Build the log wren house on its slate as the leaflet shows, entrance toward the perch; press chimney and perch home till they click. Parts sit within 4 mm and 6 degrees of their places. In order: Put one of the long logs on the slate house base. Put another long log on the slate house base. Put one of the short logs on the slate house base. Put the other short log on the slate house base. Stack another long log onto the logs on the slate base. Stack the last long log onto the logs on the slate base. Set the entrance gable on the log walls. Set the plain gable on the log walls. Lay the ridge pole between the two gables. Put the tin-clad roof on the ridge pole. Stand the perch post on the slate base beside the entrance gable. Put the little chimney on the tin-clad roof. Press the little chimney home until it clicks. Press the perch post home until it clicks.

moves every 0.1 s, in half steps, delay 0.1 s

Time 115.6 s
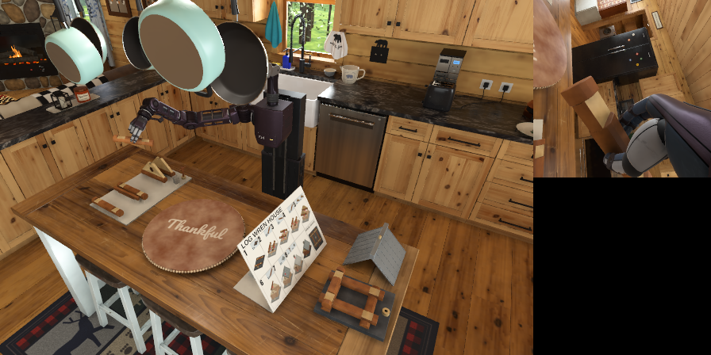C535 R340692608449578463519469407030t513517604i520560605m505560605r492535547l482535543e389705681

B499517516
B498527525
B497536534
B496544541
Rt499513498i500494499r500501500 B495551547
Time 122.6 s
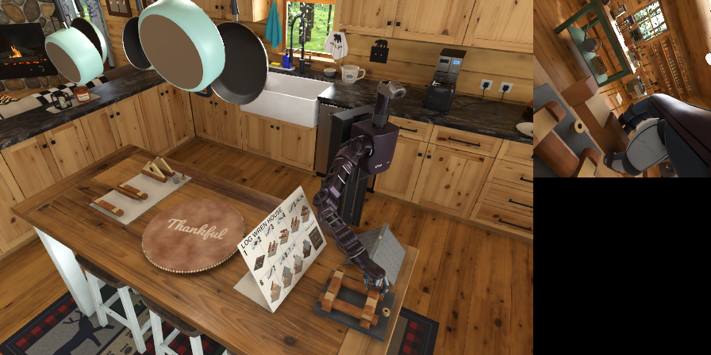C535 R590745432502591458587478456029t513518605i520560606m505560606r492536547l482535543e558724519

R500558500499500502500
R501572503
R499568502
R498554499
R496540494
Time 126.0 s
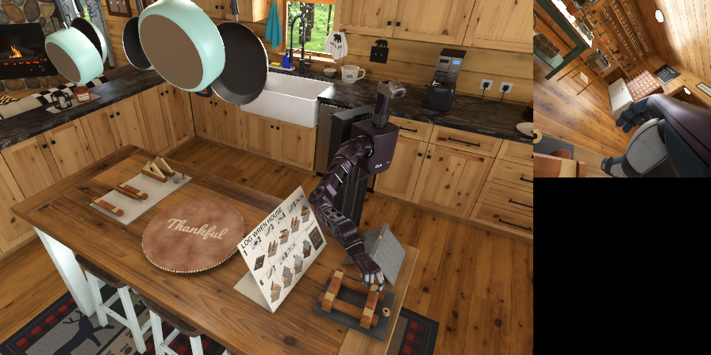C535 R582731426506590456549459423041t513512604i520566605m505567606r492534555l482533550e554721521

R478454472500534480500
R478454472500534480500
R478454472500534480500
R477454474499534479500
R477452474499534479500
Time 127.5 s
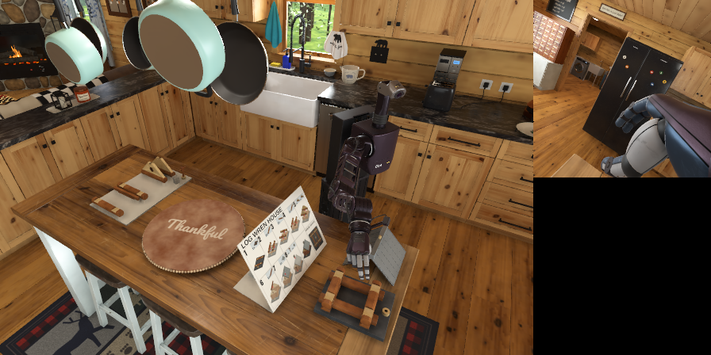C535 R569697412511585449459457419041t513512604i520566605m505567606r492534555l482533550e570705508

hold
hold
B495500500
B485500499
B475501498
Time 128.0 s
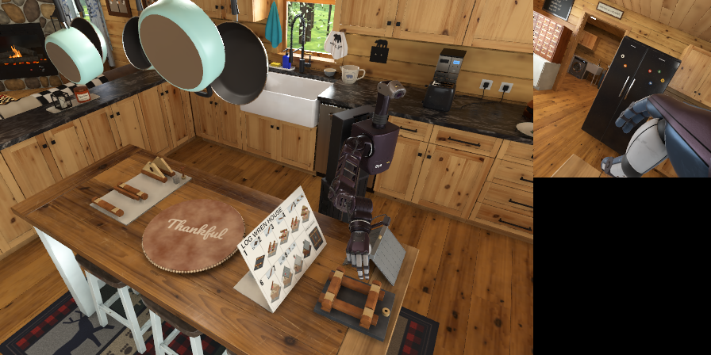C535 R568698413510586449459457419041t513512604i520566605m505567606r492534555l482533550e569705511

B465501497
B456501497
B448501497
R499504493 B442502496
B437502495
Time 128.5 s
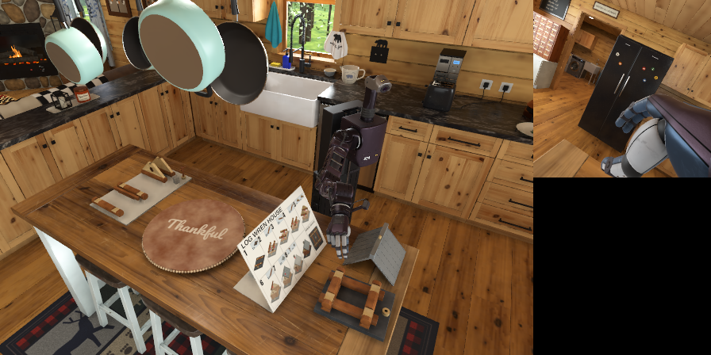C535 R554697436510585449458457420041t513512604i520566605m505567606r492534555l482533550e556705534

B435502495
B432501495
B433501494
B434502495
B438502495
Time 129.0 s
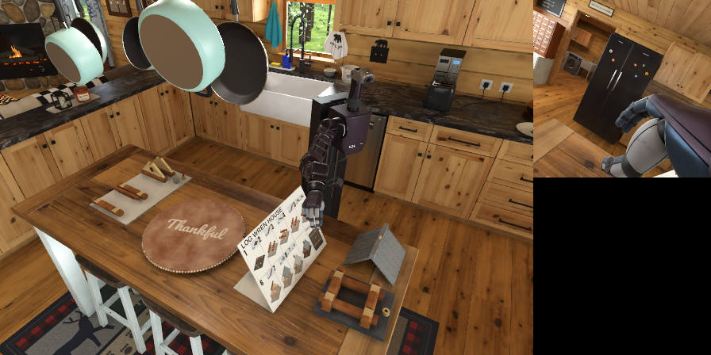C535 R535697469508585449457457421041t513512604i520566605m505567606r492534555l482533550e536705567

B442501496
B449500497
R504504486502500501500 B455501497
B464501497
B475500498
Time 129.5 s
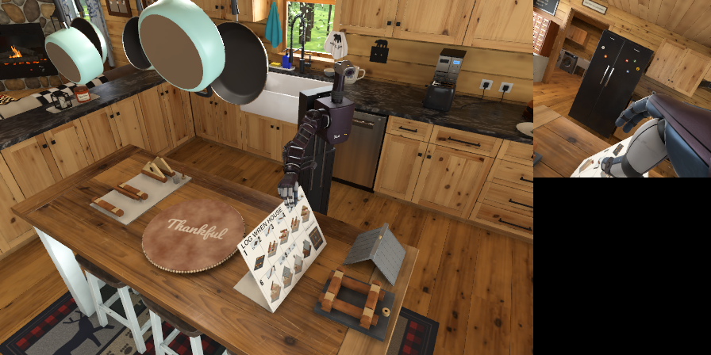C535 R517697496509585448455457422041t513512604i520566605m505567606r492534555l482533550e524705592

B485500499
B494500500
R514504480 B498497499
R495502487 B496493498
B491489499
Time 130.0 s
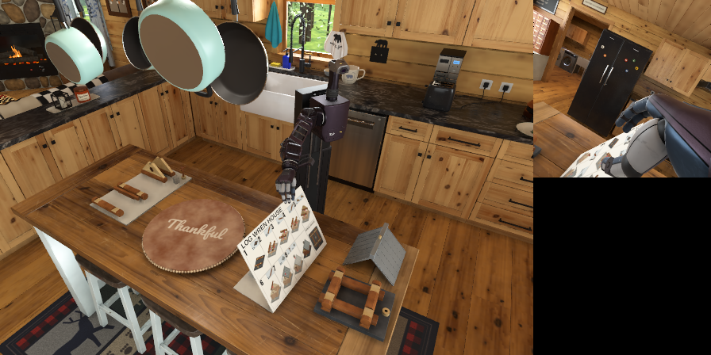C535 R518697497507586449456457421041t513512604i520566605m505567606r492534555l482533550e523704594

B487484499
B483480499
B479477498
B477473499
B474468499
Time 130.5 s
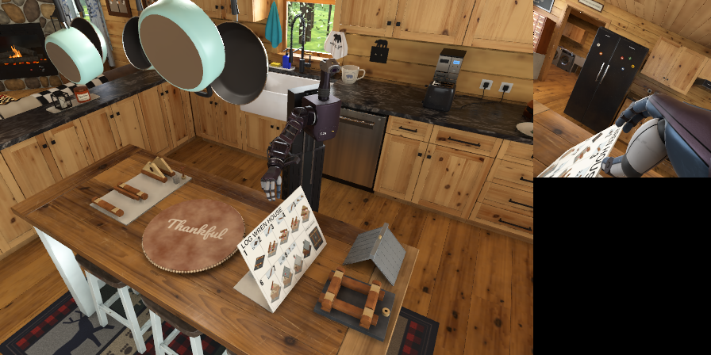C535 R502697502507586449455457422041t513512604i520566605m505567606r492534555l482533550e507704599

B471464498
R483506494 B468461497
B466459496
B462456496
B459454495
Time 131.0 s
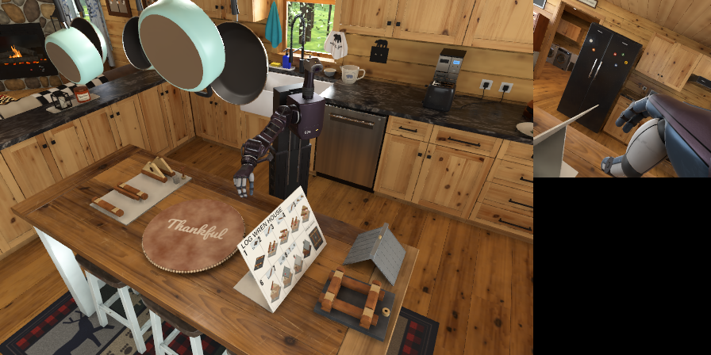C535 R472697509507586449454457422041t513512604i520566605m505567606r492534555l482533550e478705607

R496500500 B458453495
B456451495
R498502495 B454448495
B453446495
B453444495
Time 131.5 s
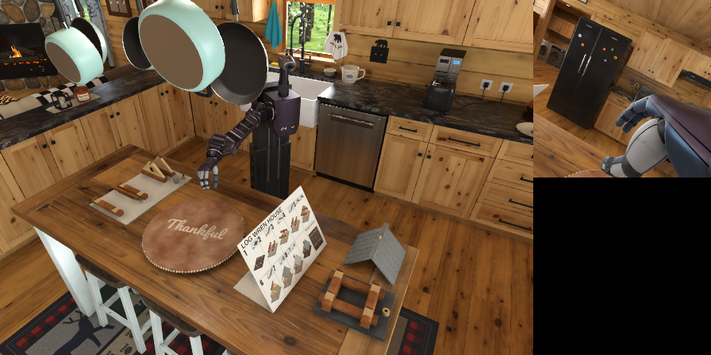C535 R433697521506585448452457423041t513512604i520566605m505567606r492534555l482533550e441705619

B453444494
B452441492
B453442493
B451442496
B452445497
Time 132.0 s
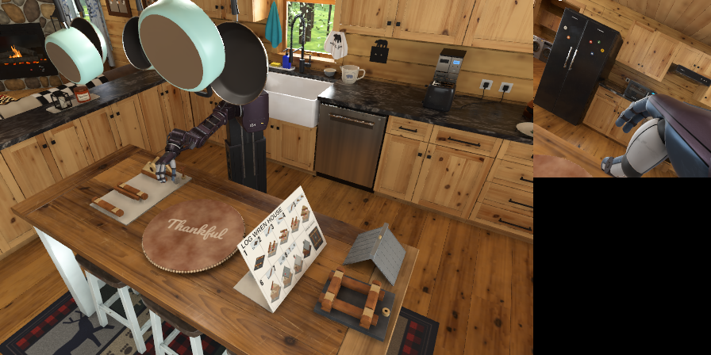C535 R390697533505586449451457424041t513512604i520566605m505567606r492534555l482533550e402705630

B452445496
B453446495
B454448496
B455448496
B457451496
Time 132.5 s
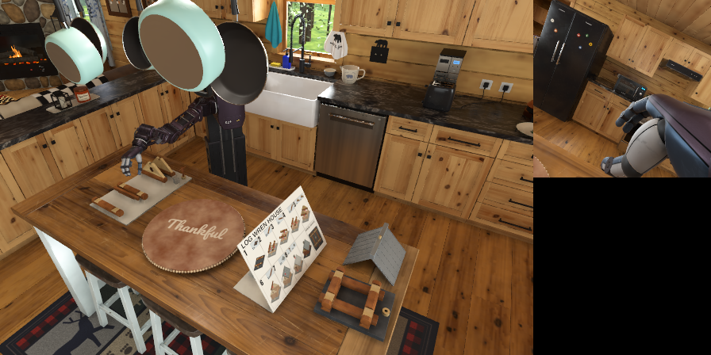C535 R354697546504585448450457425041t513512604i520566605m505567606r492534555l482533550e371705641

B460453496
B461455496
B464458496
B466461497
B469463497
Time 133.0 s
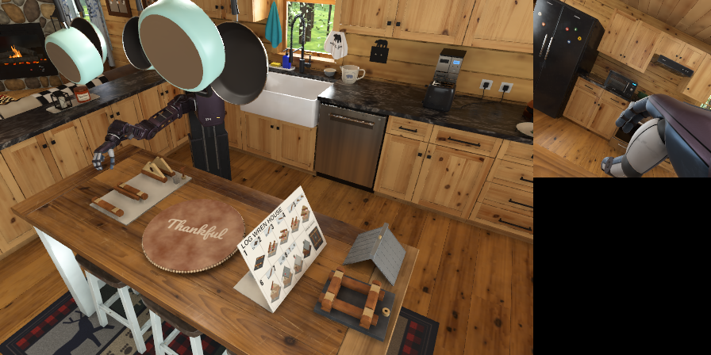C535 R318697559503585448449457426041t513512604i520566605m505567606r492534555l482533550e333705654

B472467497
B475470497
B478474498
B482479498
B485483498
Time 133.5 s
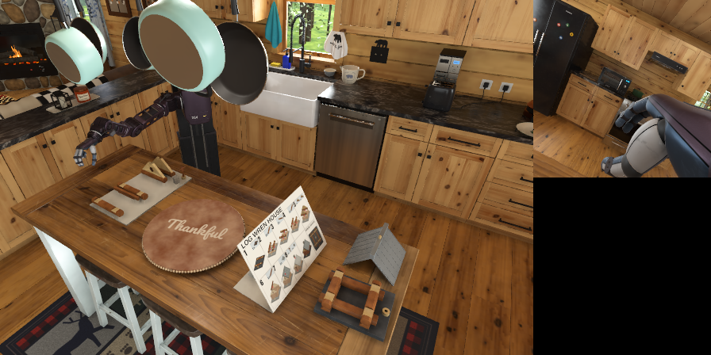C535 R297697566503585448448457426041t513512604i520566605m505567606r492534555l482533550e313705661

B488487499
B492491500
B496495500
hold
hold
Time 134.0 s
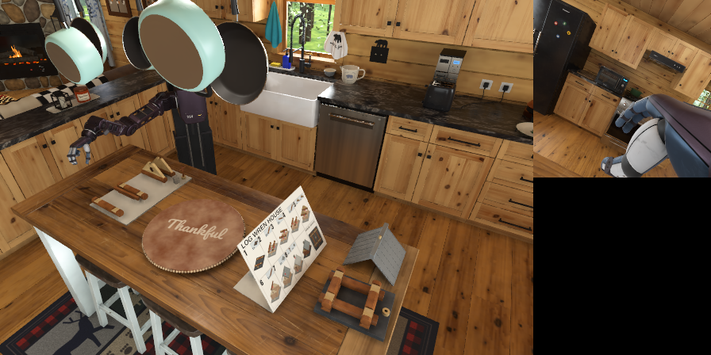C535 R291697568503585448448457426041t513512604i520566605m505567606r492534555l482533550e307705663

hold
hold
hold
hold
hold
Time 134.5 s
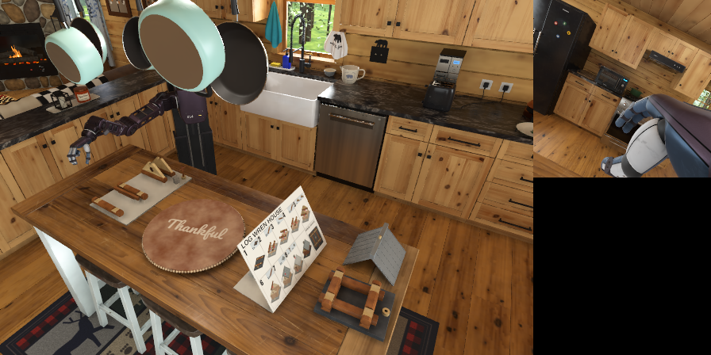C535 R291697568503585448448457426041t513512604i520566605m505567606r492534555l482533550e307705663

hold
R497524496t500504500i500498500m500497499
R499548502503500499500t500509499i499496500m500495499r500500498l500500498
R498580508505500498500t500501500i500499500m500499500r500500501l500501500
R501600512506500496500i500501500r500500501l500500501
R504614515508500497500l500500501
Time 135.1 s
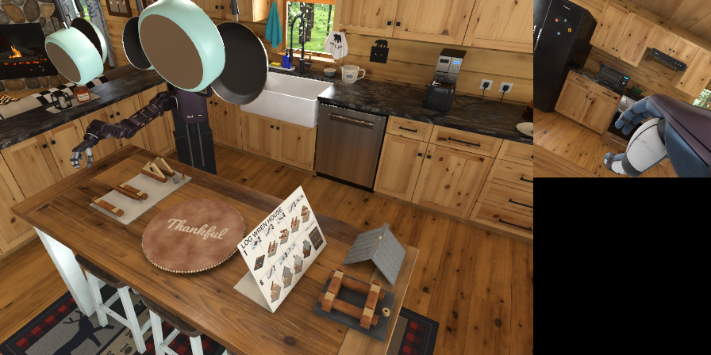C535 R292708570503586450447459426034t513517604i520564605m505564605r492534555l482533549e304715668

R504616515508502497500
R504616515508502497500
R505616513508500497500
R505616513508500497500
R502614514508500497500
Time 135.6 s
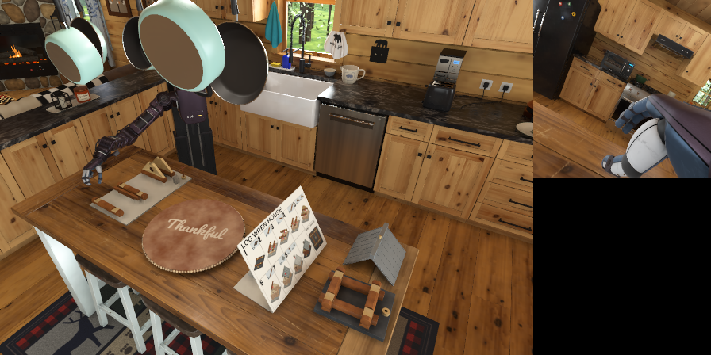C535 R294733575504589455446464424038t513514604i520565605m505565605r492534556l482533550e300727674

R501594512e478532536
R499568506503500499500
R498538499503500499500
R497518496
hold
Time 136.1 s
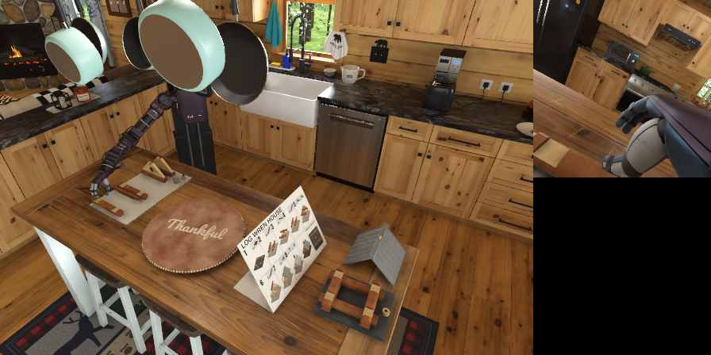C535 R294753579506591458446468423038t513514604i520565605m505565605r492534556l482533550e299734680

hold
hold
R500536496500502500500
R504568497
R504578497
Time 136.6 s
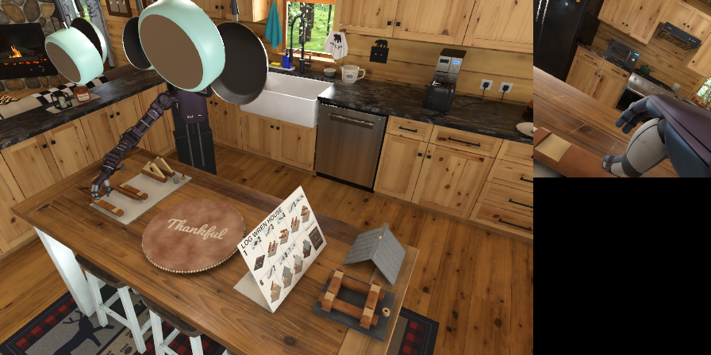C535 R295759580505591458445468423038t513514604i520565605m505565605r492534556l482533550e300737681

R498566495
R496554494
R497544492
R497528492
R497514492
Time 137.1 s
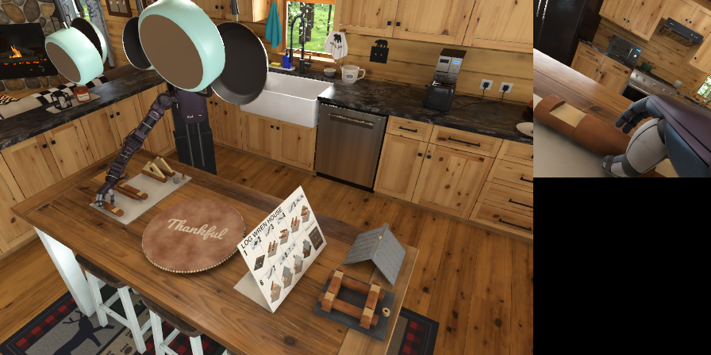C535 R295770580505591458445468423038t513514604i520565605m505565605r492534556l482533550e303741681

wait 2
Rt500506500i500495500m500495500
hold
Ri500495500m500495500
Rt500501500i500499500m500499500
Rt500506499i500498500m500497499r500500499
Rt501511498i499496499m500495498r500500497l500500498
Rt501513497i499494499m500494498l501500498
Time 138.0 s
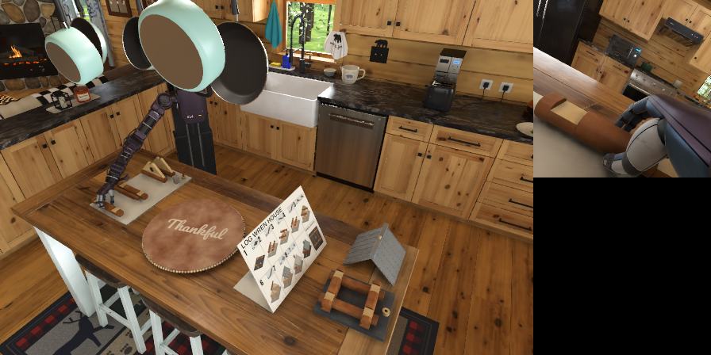C535 R295770580505591458445468423032t513517605i520561605m505562606r492534555l482533550e303741681

Rm500494498
R497498492t501513497i500494499m500493498r500500498l501500498
R496484494r500500498
R502458492r500500498l500500498
R510432489
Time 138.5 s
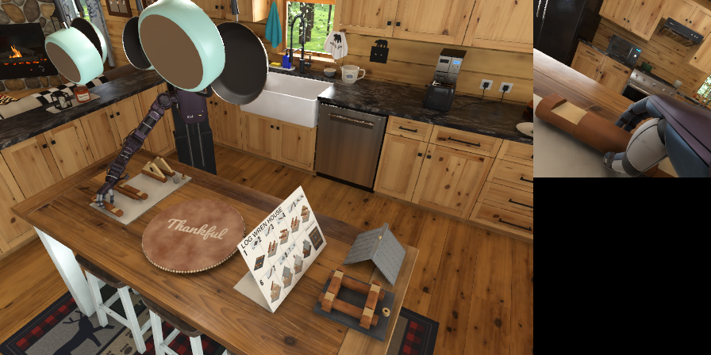C535 R295767580505591458445468423030t513518604i520561605m505561605r492534552l483533547e302740681

R526414483497498501500i499494499r500500498l500500498
R542410476497496501500
R558410470496496500500
R565410466496496500500r500501498l500501498
R565414466496496500500
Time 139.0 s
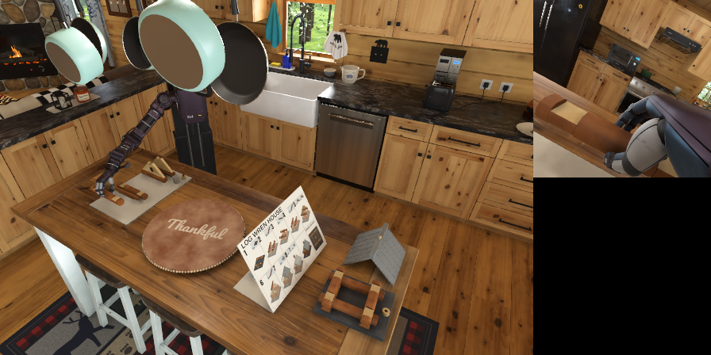C535 R306745576506590456447465423030t513518604i520561605m505561605r492533549l482533545e306734674

R565412466496494500500
R564410468496494500500e528460464
R564410468494496499500r499501499l500501499e533456463
R566412467494496499500
R566412467496494500500
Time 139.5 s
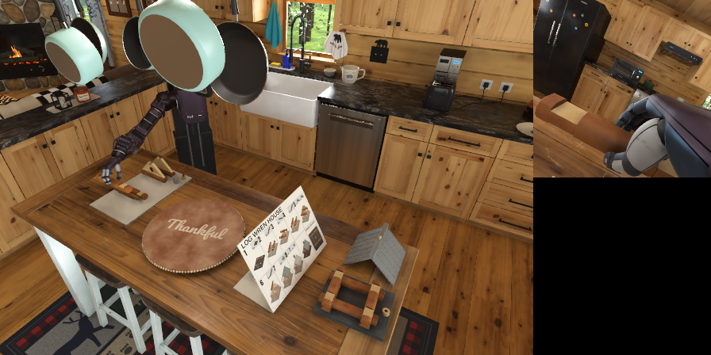C535 R320724570507588453450462422030t513518604i520561605m505561605r492534548l482534543e314726666

R566410467496494500500
R565410466494496499500
R558420470494496499500
R545438475
R526462482497498501500
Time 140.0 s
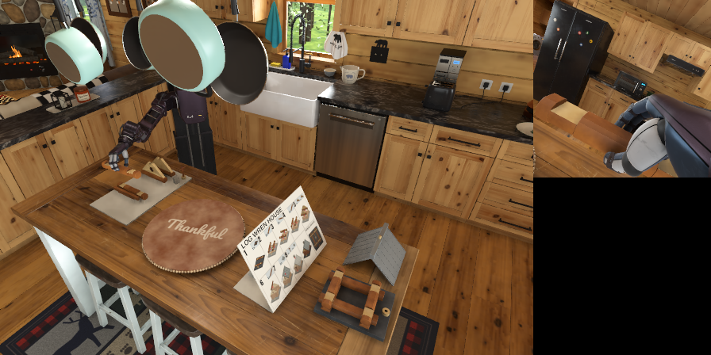C535 R339700563509586449453459422030t513518604i520561605m505561605r491535547l482535542e330708656

R510484487
hold
hold
hold
hold
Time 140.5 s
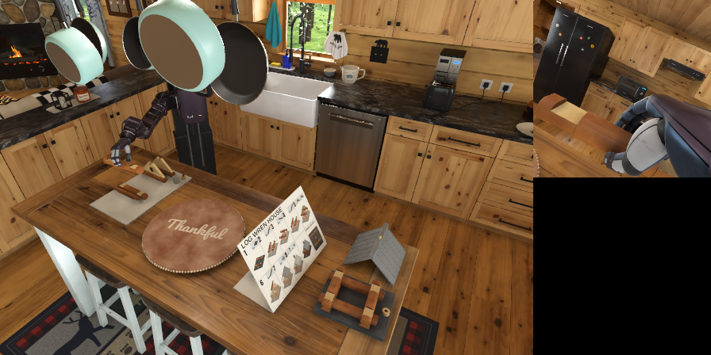C535 R341696562509585448454458422030t513518604i520561605m505561605r491535547l482535542e331706656

hold
hold
R500504491
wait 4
B502502500
B504504500
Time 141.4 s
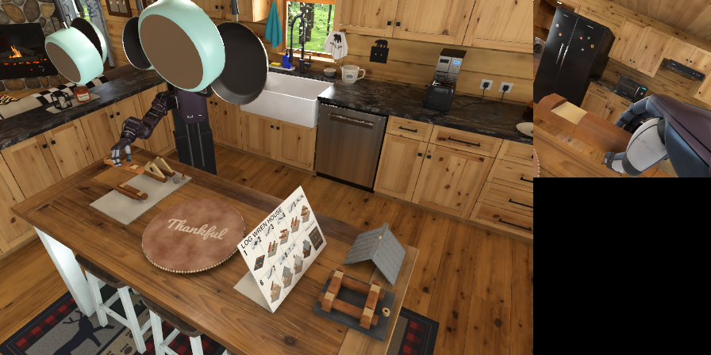C535 R341696561509585448454458422030t513518604i520561605m505561605r491535547l482535542e332706656

B508507500
B511511500
B515514500
B518517500
B520520500
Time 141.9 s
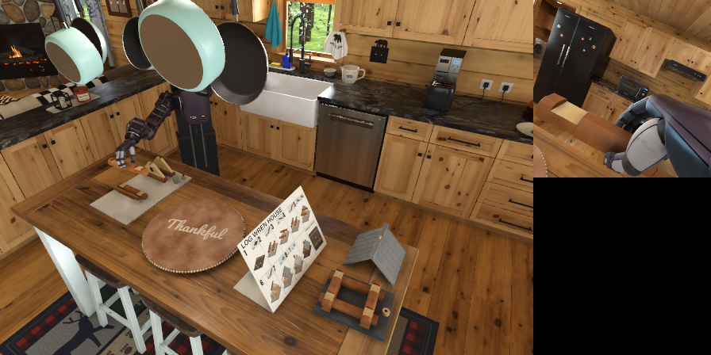C535 R350696557509585448454458422030t513518604i520561605m505561605r491535547l482535542e340706652

B523523500
B527526499
B530528499
B532531500
B535534500
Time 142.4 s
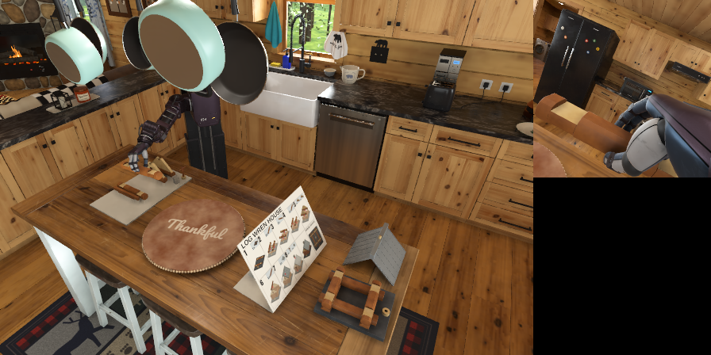C535 R368696549509585448454458422030t513518604i520561605m505561605r491535547l482535542e359706643

B537536500
B540538500
B542540500
B544542499
B546544499
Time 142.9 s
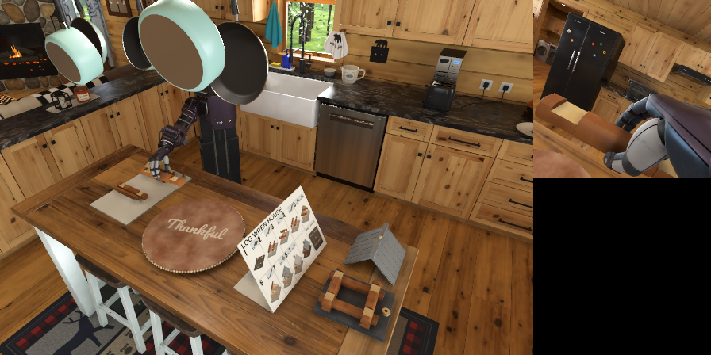C535 R392696537509585448454458422030t513518604i520561605m505561605r491535547l482535542e380706633

B547545500
B550548500
B550548499
R499502493 B551549499
B553551500
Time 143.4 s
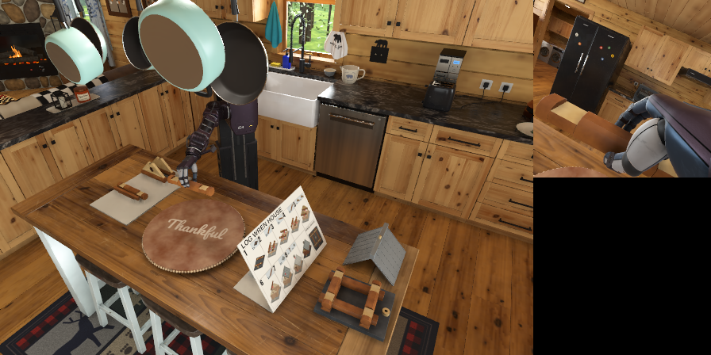C535 R428696520509585448453458422030t513518604i520561605m505561605r491535547l482535542e419706614

B554552500
B555553499
B555552498
B556554500
B555553500
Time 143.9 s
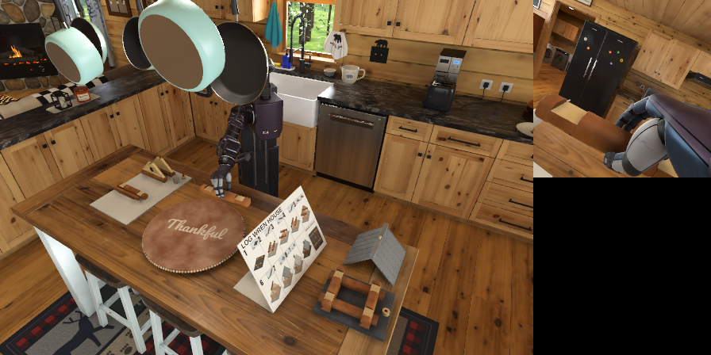C535 R465696501509585448454457422030t513518604i520561605m505561605r491535547l482535542e456706596

B555553500
B553551500
B553551500
B554551499
B552550499
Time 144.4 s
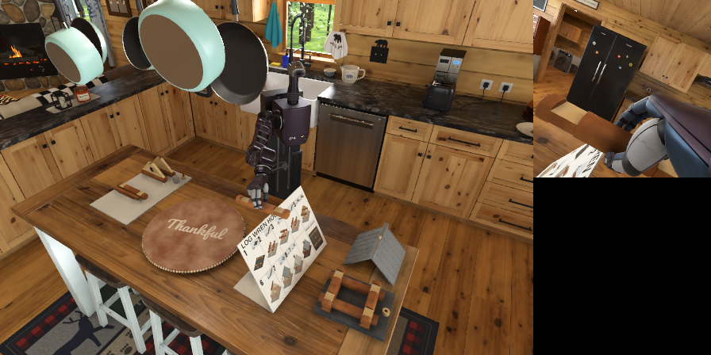C535 R500696484509585448453458423030t513518604i520561605m505561605r491535547l482535542e492706578

B551549500
B549548500
B547546500
B546544499
B546543499
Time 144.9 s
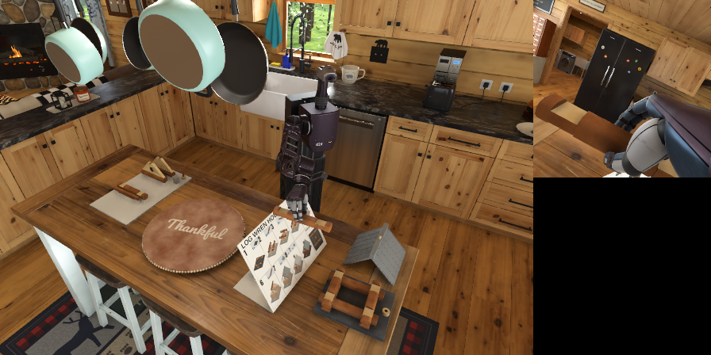C535 R534696468509585448453458422030t513518604i520561605m505561605r491535547l482535542e524707563

B543541499
B541539500
B538536500
B536535500
B533532500
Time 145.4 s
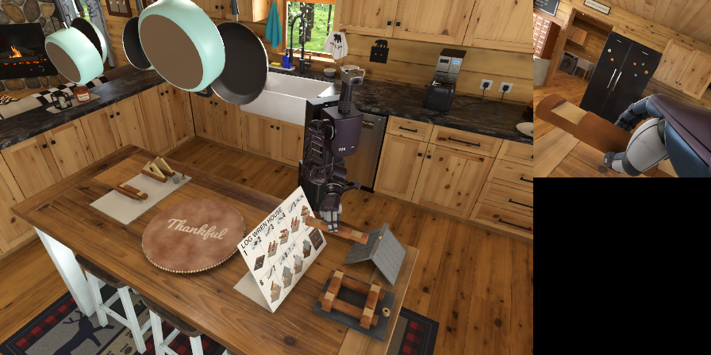C535 R560696455509585448453458423030t513518604i520561605m505561605r491535547l482535542e551706549

B530529500
B528526499
B525524499
B522521500
B518518500
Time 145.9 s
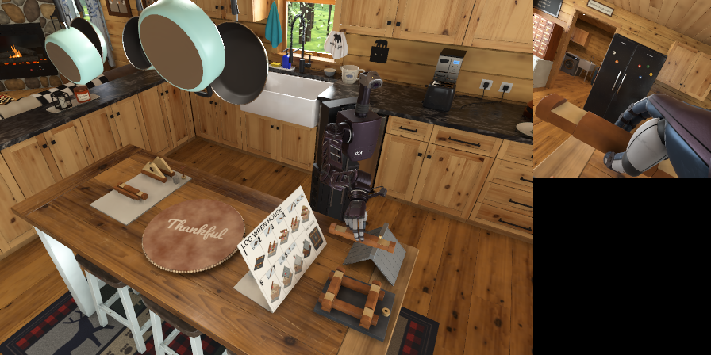C535 R577696446509585448453458423030t513518604i520561605m505561605r491535547l482535542e569706540

B515515500
B512512500
B509509500
B506505500
hold
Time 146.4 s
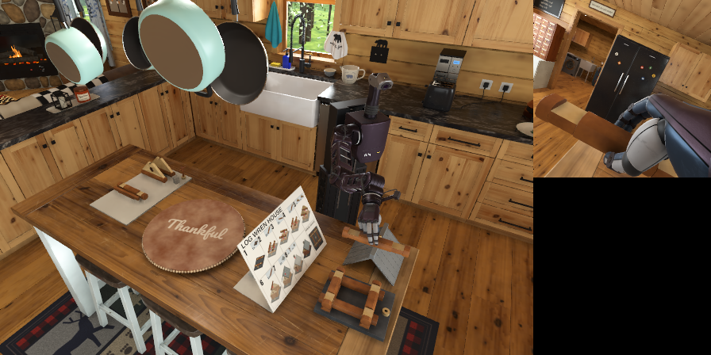C535 R585696442508585448453458423030t513518604i520561605m505561605r491535547l482535542e576706537

hold
hold
hold
hold
hold
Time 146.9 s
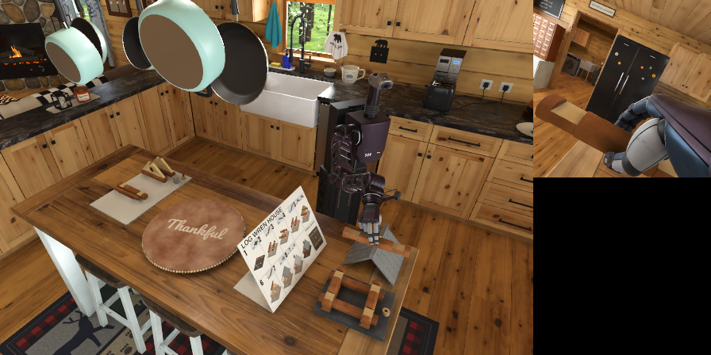C535 R585696442509585448453458423030t513518604i520561605m505561605r491535547l482535542e576706537

hold
hold
R496526498
R495552502503500499500
R489584508505500498500
R486604511508500497500
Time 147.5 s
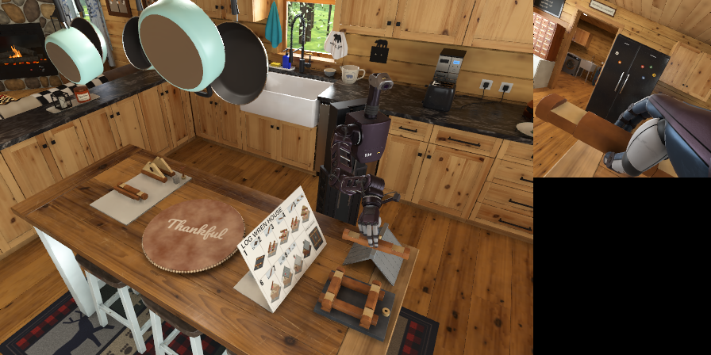C535 R584702444509585449453458422030t513518604i520561605m505561605r491535547l482535542e574713538

R484616515508500497500
R484618515508498497500
R485618517508498497500
R486612516508500497500
R488596512e471546533
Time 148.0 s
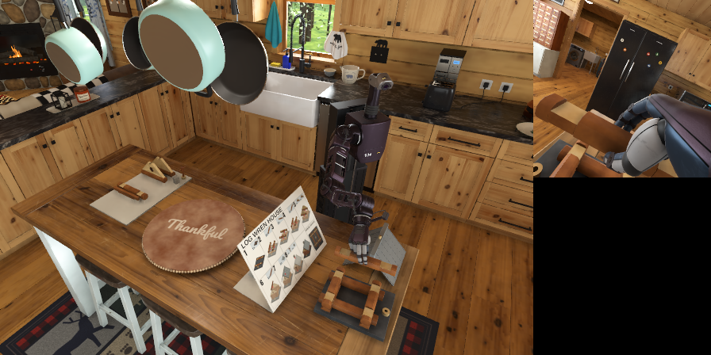C535 R581730449511588454452465420030t513518604i520561605m505561605r491535547l482535542e567731546

R490568506504500500500
R495540502
hold
hold
hold
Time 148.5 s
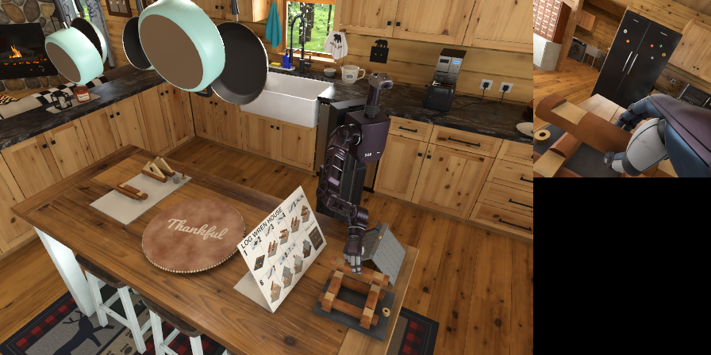C535 R580742452511589456452467419030t513518604i520561605m505561605r491535547l482535542e565734549

R501532498
R505560504
R506574505
R505568503
R503554499
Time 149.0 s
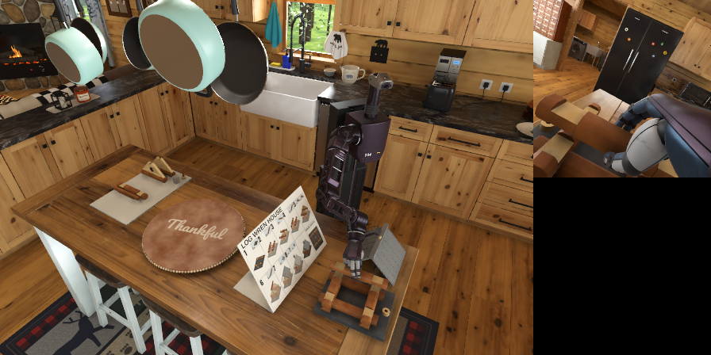C535 R581752453511589457452467419030t513518604i520561605m505561605r491535547l482535542e565740552

R502540496
R501528494
R501524494
hold
hold
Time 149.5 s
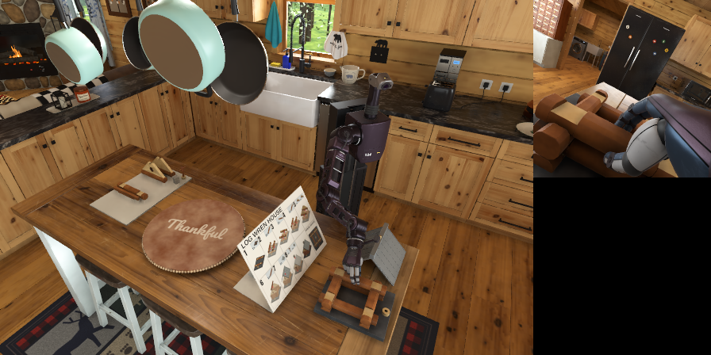C535 R581759454511589456452467419030t513518604i520561605m505561605r491535547l482535542e566742553

R499508493
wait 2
Rt500506499i500496499m500497499
Rt500499500i500499500m500499500
Rt500498500i500502500m500502500
Rt500496500i500504500m500504500
Rt500496500i500504500m500504500
Rt500497500
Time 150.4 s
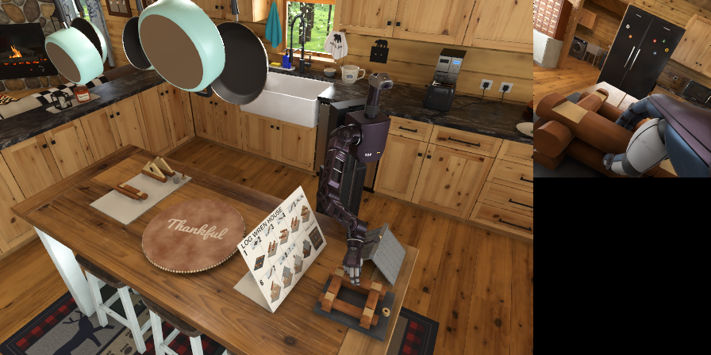C535 R581760454511589457452467419038t513514604i520565605m506565605r491535547l482535542e567742553

Rr500499503l500499503
Rt500499500
R499498493r500499506l500498505
R499486493l500499502
R498460495r500499503
